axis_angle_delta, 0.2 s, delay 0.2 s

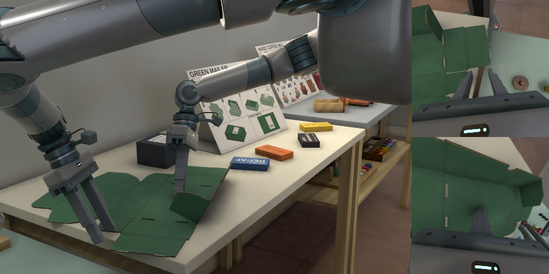R 567 43 795, -23 36 -90, -49 75 43, 0. L 506 310 803, -36 -23 -90, -54 84 0, 46. Base. Camera -336 817 1278, 69 -67 -27, -70 -72 -2

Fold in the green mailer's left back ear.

right position: -0.4 -0.2 -1.7; rotation: -0.99 0.05 0.14 0.6
left position: 0.5 -0.8 -1.1; rotation: 0.51 0.54 0.67 0.2
base: 0.0 0.0 0.0
